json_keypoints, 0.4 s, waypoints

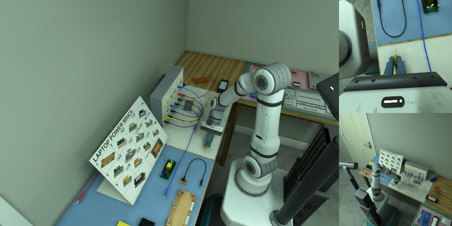R 310 -97 34, 5 49 -87, 99 -10 0, 10. Base. Camera 225 673 965, 27 -68 -68, -94 -35 -1
{"arm": {"points": [303.7, -156.4, 138.7, 294.8, -95.7, 34.5, 324.3, -98.8, 34.4]}, "base": [0.0, 0.0, 0.000]}

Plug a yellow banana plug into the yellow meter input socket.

{"arm": {"points": [327.8, -168.3, 242.2, 348.4, -111.5, 138.0, 365.7, -121.5, 138.0]}, "base": [-0.1, 0.0, 0.000]}
